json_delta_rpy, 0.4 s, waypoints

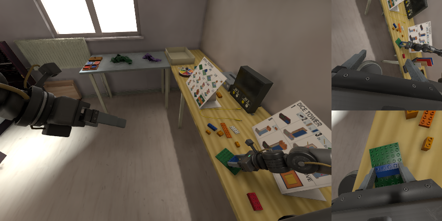R 394 -437 32, 49 24 -84, 43 -90 -1, 62. L 380 99 450, 30 -60 -74, -51 -76 41, 110. Base. Camera 130 -14 699, 73 -13 -67, -18 -98 0

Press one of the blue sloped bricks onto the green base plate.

{"right": {"position": {"x": -2.3, "y": -2.6, "z": -16.4}, "rotation": {"roll": -0.3, "pitch": 1.3, "yaw": -0.1}, "grip": 0.48}, "left": {"position": {"x": 1.6, "y": -0.7, "z": -0.6}, "rotation": {"roll": 0.1, "pitch": 0.1, "yaw": 0.0}}, "base": {"forward": 0.1, "left": 0.0, "turn_left": 0.0}}
